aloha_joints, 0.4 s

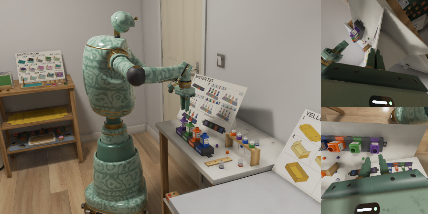R joints 80 80 -78 114 118 -105 38, 403 -407 153, 1 0 -100, -48 88 0, 24. L joints 51 10 -59 88 86 -59 20, 465 -145 115, 8 -85 -53, 78 38 -50, 3. Torso joints 336. Base. Camera 86 -1880 691, 12 94 -33, 99 -13 -3
[0.884, 0.168, -1.038, 1.544, 1.495, -1.035, 0.351, 0.03, 1.399, 1.391, -1.357, 1.988, 2.065, -1.831, 0.665, 0.22, 0.336, 0.000, 0.000, 0.000]

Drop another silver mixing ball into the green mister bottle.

[0.729, 0.251, -1.067, 1.888, 1.137, -1.081, 0.766, 0.01, 1.398, 1.391, -1.357, 1.989, 2.064, -1.831, 0.666, 0.22, 0.336, 0.000, 0.000, 0.000]
